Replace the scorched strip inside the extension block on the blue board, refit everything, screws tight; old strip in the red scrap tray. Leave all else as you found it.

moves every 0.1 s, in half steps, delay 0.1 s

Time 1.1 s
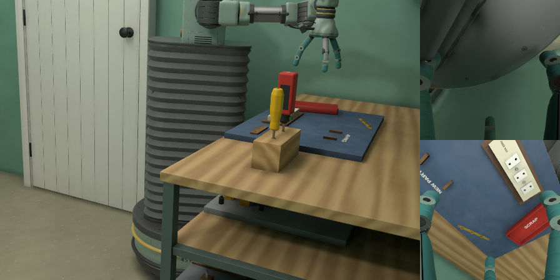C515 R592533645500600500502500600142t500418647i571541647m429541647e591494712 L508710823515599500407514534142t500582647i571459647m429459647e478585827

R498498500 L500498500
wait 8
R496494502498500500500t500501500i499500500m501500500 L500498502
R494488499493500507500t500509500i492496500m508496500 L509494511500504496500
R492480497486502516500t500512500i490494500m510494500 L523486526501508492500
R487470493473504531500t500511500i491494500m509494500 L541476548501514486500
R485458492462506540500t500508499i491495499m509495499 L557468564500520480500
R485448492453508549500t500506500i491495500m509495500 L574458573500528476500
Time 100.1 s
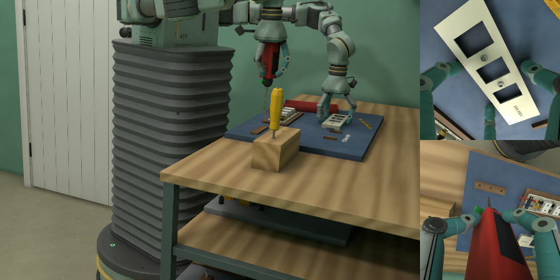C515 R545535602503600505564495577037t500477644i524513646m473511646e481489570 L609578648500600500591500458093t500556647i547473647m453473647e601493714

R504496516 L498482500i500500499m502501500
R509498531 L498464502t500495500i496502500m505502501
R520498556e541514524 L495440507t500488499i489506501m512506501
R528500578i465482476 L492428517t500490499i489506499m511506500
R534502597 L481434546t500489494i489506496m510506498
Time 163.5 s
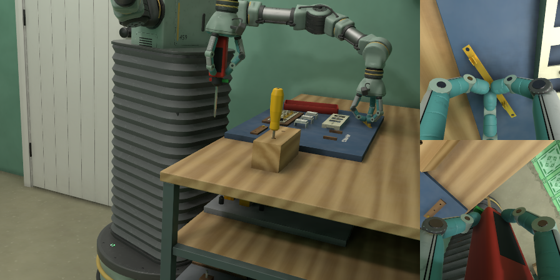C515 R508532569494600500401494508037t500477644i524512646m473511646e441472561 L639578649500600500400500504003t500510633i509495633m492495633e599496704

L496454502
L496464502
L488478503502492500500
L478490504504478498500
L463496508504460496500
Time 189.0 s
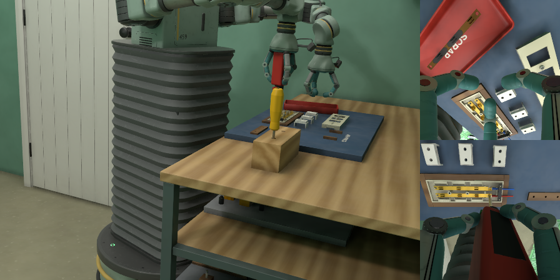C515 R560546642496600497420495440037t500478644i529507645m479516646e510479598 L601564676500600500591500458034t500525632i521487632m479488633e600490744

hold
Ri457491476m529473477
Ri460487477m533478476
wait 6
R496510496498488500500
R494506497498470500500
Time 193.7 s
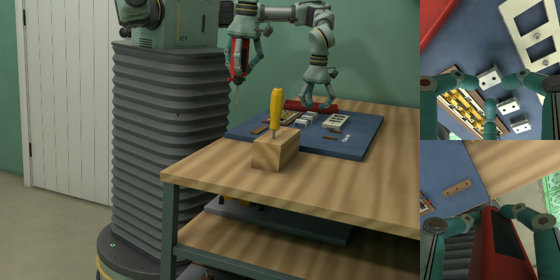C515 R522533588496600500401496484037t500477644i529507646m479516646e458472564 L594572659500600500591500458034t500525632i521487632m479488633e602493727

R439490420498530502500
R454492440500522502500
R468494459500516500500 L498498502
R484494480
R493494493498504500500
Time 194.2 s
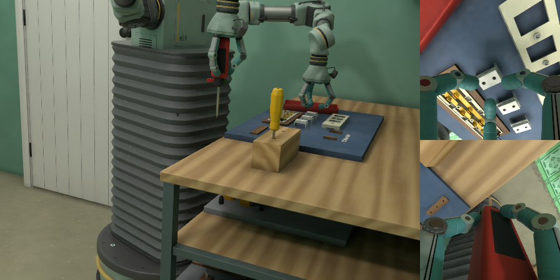C515 R509532571496600501400495506037t500477644i529507646m479516646e441473561 L594572659500600500591500458034t500525632i521487632m479488633e602493727

R498494502
hold
hold
hold
hold
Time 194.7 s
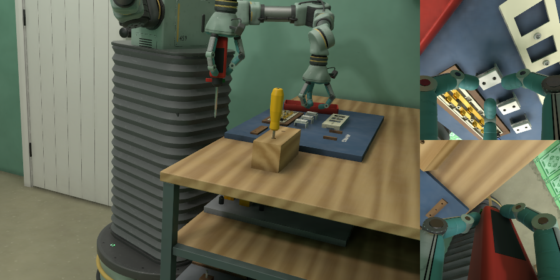C515 R508532570495600501400495508037t500477644i529507646m479516646e441473561 L594572659500600500591500458034t500525632i521487632m479488633e602493727

hold
R500496504 L500496502
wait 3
L500510502
L500522500
L498530500
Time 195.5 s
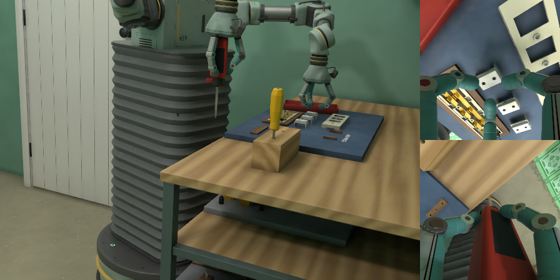C515 R508532570495600501400495508037t500477644i529507646m479516646e441473561 L594572659500600500591500458034t500525632i521487632m479488633e602493727

L498526500
hold
L498506502
hold
L498498502t500496500i497502500m504502500
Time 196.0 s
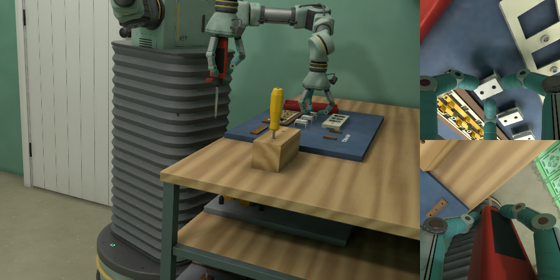C515 R509532570495600501400495508037t500477644i529507646m479516646e441473561 L595577659500600500591500458034t500525632i521487632m479488633e602496726

Lt500489500i491506500m509505500
Lt500498500i497502499m503501499
Li500500499m501500500
Lt500500499i496501497m504502497
Lt500496498i493503497m507504496
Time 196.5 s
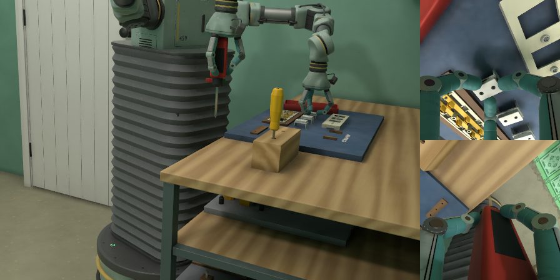C515 R508532570495600501400495508037t500477644i529507646m479516646e441473561 L594577659500600500591500458026t500521633i519490633m482490633e602496726

Lt500494497i491505495m509505494
hold
Lt500497498
Lt500499499i490502495m510502495
hold
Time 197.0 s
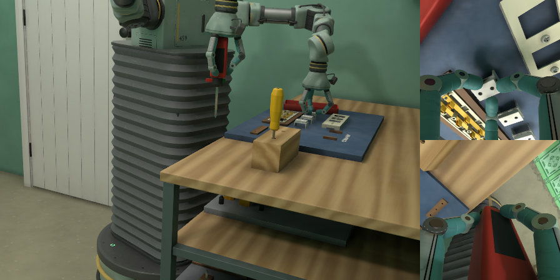C515 R508532570495600501400495508037t500477644i529507646m479516646e441473561 L594577659500600500591500458022t500518631i519492632m482493632e602496726

hold
L498482502
L498466502i489501495m510501496
L498456500m510501495
L496460502i489501494
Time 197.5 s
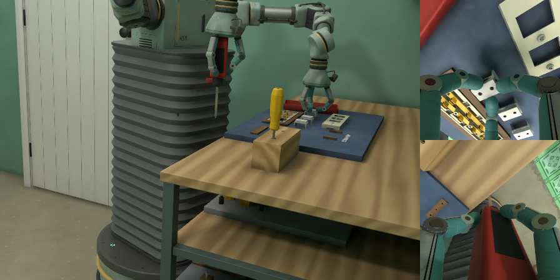C515 R509532570495600501400495508037t500477644i529507646m479516646e441473561 L594575659500600500591500458022t500518630i519492632m482493632e602495727

L486472505502500496500m511500494
L471486513503500494500t500500501
L450494521505500487500t500499499i491503495m509502495
L433496529506500483500
L425496532508500481500
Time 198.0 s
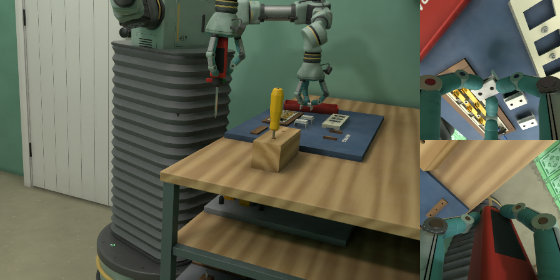C515 R509532570495600501400495508037t500477644i529507646m479516646e441473561 L589570662505600502591496458022t500517630i519492632m482493632e602491727

Ri463482477m535482476 L427496530508500483500i491502495
L444500524507500487500
L461504516503500492500
L481504510
Lt500499500
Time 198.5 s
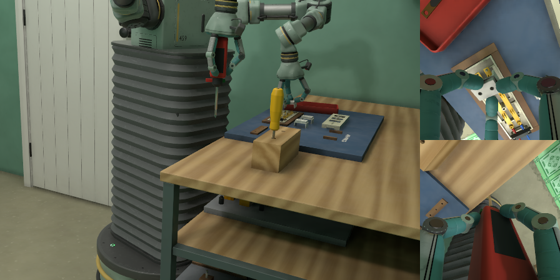C515 R508532570495600501400495508037t500477644i529507646m479516646e441473561 L576570667516598506590488458022t500518630i519492632m482493632e601490721

hold
L498496502
hold
L498498500
L500504500500500502500
L504510498500502504500
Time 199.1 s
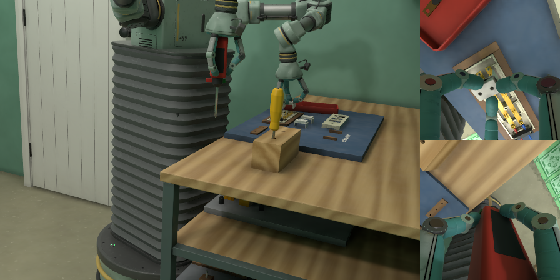C515 R508532570495600501400495508037t500477644i529507646m479516646e441473561 L576570667516598507590488458022t500518630i519492632m482493632e601490720

L504514500
L500516500
L498514502
L498508502
L496504504
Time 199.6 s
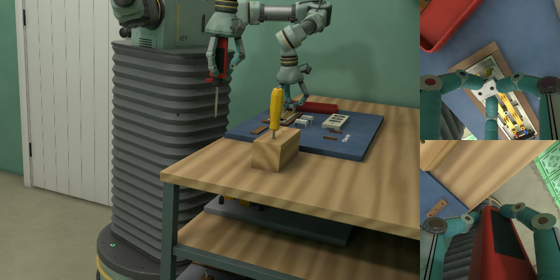C515 R509532570495600501400495508037t500477644i529507646m479516646e441473561 L576573667514599507590490457022t500518630i519492632m482493632e602493720

L494500505500500502500
L498502502505498514500
L504504500511498525500
L506502495
L501500494
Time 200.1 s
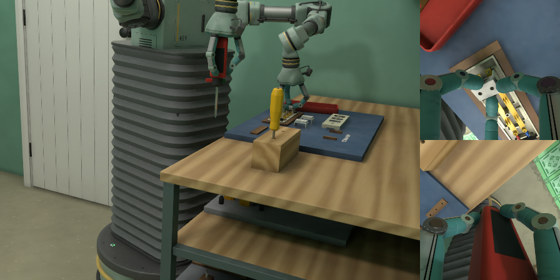C515 R508532570495600501400495508037t500477644i529507646m479516646e441473561 L576575667507599510591497458022t500518630i519492632m482493632e602494721

L498496496496500502500
L498498500492500503500
L500498504483500506500
L501500508477500508500t500501500i493500497m506500497
L501502508481500508500t500500499i492501497m507501497
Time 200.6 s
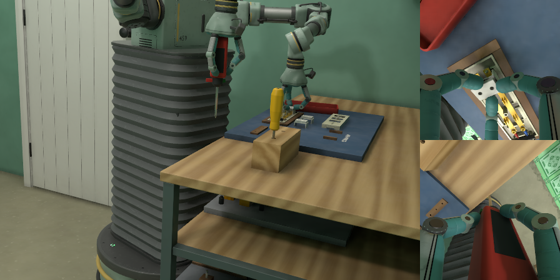C515 R508532570495600501400495508037t500477644i529507646m479516646e441473561 L576575666501600507591502458022t500518631i519492632m482493632e602495724

Ri462484477m534481476 L501504506t500501500i494500498m505500498
Lt500500501i498500499m502500499
L498500502502500500500t500501501i501500500m499500500
L498498502t500502500i502499500m498499500
Lt500503500i504498500m497498500
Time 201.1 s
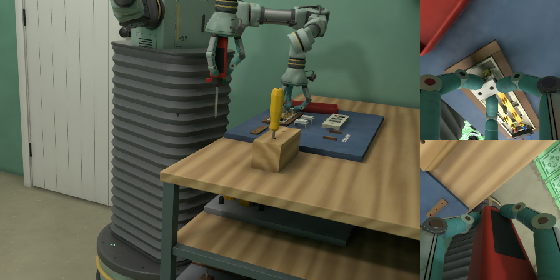C515 R508532570495600501400495508037t500477644i529507646m479516646e441473561 L576576667498600499591502458023t500518631i519492632m482493632e602498730

Lt500504500i502498500m497497500
Lt500504501i501497500m498497500
Lm499497500
L498496500t500502501i500498500
L498488500500500498500t500501501
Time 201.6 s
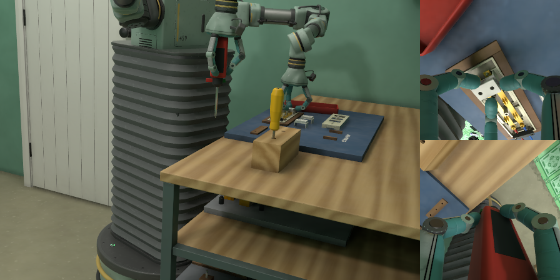C515 R508532570495600501400495508037t500477644i529507646m479516646e441473561 L576576667498600500591502458032t500523632i521489632m479489632e602498730

L498478502
L498474502500498496500
L498476502
L498484502
hold
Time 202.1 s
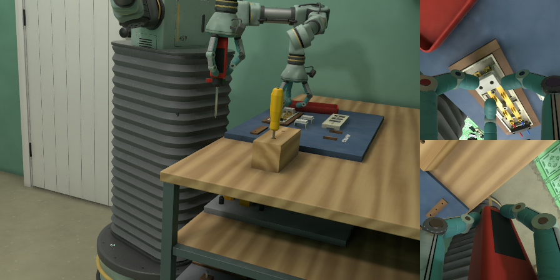C515 R508532570495600501400495508037t500477644i529507646m479516646e441473561 L576572667500600500591500458033t500525633i521488633m478488632e602495730

hold
hold
L505496485m500499500
L513496469e501490468
L526498441e498494442
L534498422
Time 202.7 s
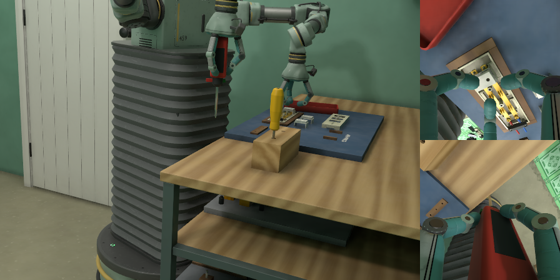C515 R508532570495600501400495508037t500477644i529507646m479516646e441473561 L577571664500600500591500458033t500525633i521488633m479488632e602495728

L537502414
L537496414
L531496432500500498500
L521496454
L510496479
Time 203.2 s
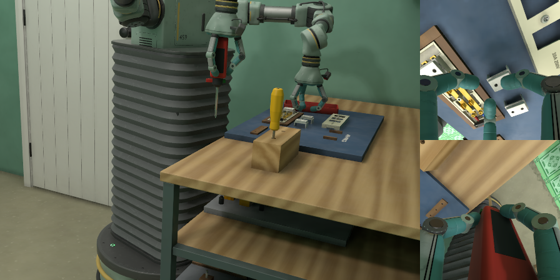C515 R509532570495600501400495508037t500477644i529507646m479516646e441472561 L585572647499600500591501458033t500525633i521488633m478487632e601494712

L503496494
hold
hold
L500510500
L500522500
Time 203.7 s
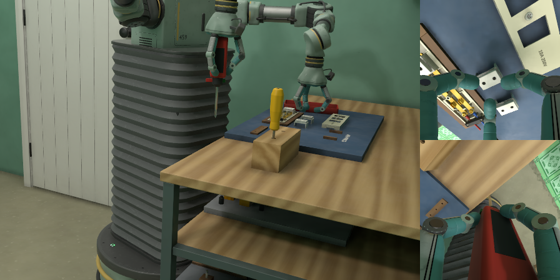C515 R508532570495600501400495508037t500477644i529507646m479516646e441472561 L587571643500600500591500458033t500525633i521488633m478487632e600494710

L500528500
L500524502
L498516502
hold
hold
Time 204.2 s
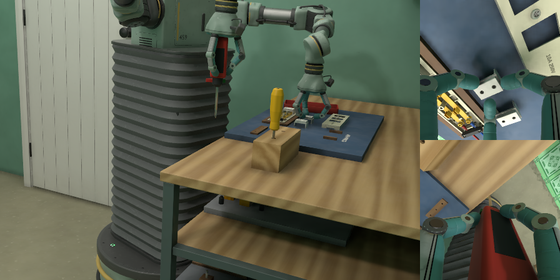C515 R508532570495600501400495508037t500477644i529507646m479516646e441472561 L587577643500600500591500458033t500525633i521488633m478487632e600498709

Lt500496500i496502500m503502500
Lt500489500i491505500m509506500
Lt500498499i497501499m503502499
Lt500502500i499500500m501500500
Lt500501499i496502497m504501497
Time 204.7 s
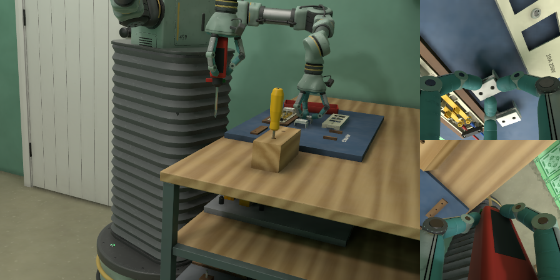C515 R508532570495600501400495508037t500477644i529507646m479516646e441472561 L587577642500600500591500458025t500519632i518490633m481490633e600498709

Lt500497498i493504496m507503496
Lt500494497i490505495m509505495
Lm509504495
Li491503495
Lt500498499m510502495
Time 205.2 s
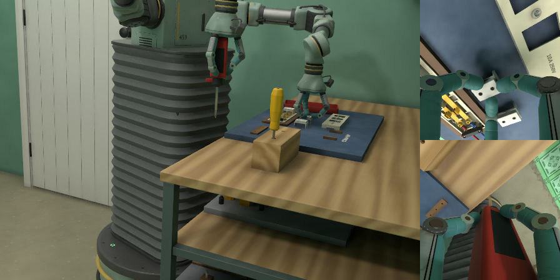C515 R508532570495600501400495508037t500477644i529507646m479516646e441472561 L587577643500600500591500458022t500518631i518492633m481492632e600498709

Li490502495
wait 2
L500482502
L500466502i490501494
L500456502
L496460504
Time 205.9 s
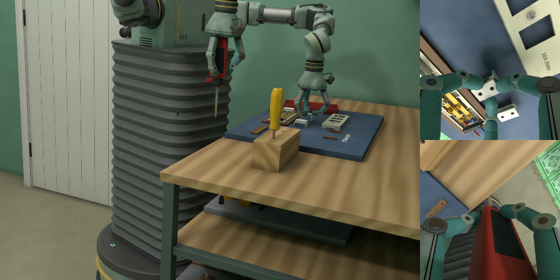C515 R508532570495600501400495508037t500477644i529507646m479516646e441472561 L587575642500600500591500458022t500517631i518493633m481492632e600496709

L487472511502500498500m511501494
L474484521503500494500
L456494537505500487500
L443496550506500483500
L435496555508500481500t500499500
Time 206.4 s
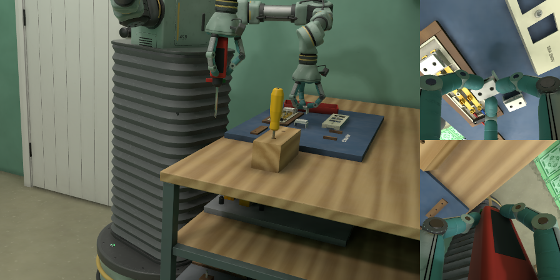C515 R508532570495600501400495508037t500477644i529507646m479516646e441472561 L582569647505600502591496458022t500517631i518493632m481491632e600492710

L437498553508500483500i489501494
L450500541507500487500
L467504530503500492500
L484504516502500496500i489500494
hold
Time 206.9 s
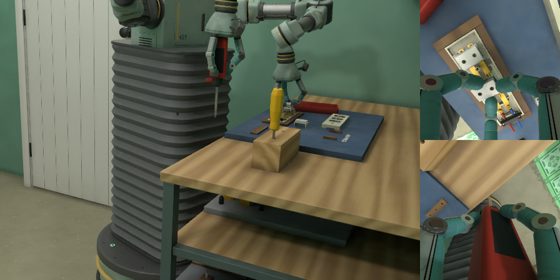C515 R508532570495600501400495508037t500477644i529507646m479516646e441472561 L572570656516598507590488458022t500517631i518492632m481491632e600490708

hold
hold
L500502502
L502508502498502500500t500501500
L502514504m511501494
L502516504t500498499i491503495m509503495
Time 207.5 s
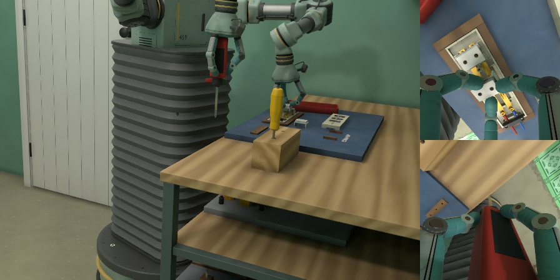C515 R508532570495600501400495508037t500477644i529507646m479516646e441472561 L571571656516598507590488458022t500517631i518492632m481491632e600491707

L500514502
L498510502t500498499
hold
hold
hold
